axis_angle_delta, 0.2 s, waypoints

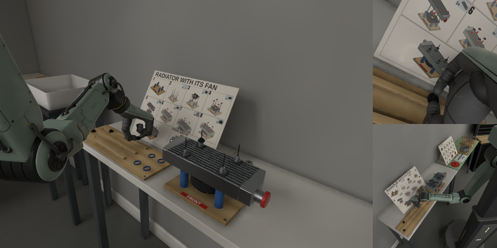R 162 568 30, 1 0 -100, 74 68 1, 6, tips 22 37 129, 24 70 131, 8 53 78, -13 50 70. Base. Camera 384 -228 445, -5 92 -39, 100 7 4

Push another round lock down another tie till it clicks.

position: 2.8 -3.1 2.1; rotation: -0.64 0.73 0.24 0.1; gripper: 0.0; thumb: 0.1 0.3 -0.1; index: 0.1 -0.3 -0.1; middle: 0.0 0.0 0.0; ring: 0.0 0.0 0.0
base: 0.0 0.0 0.0
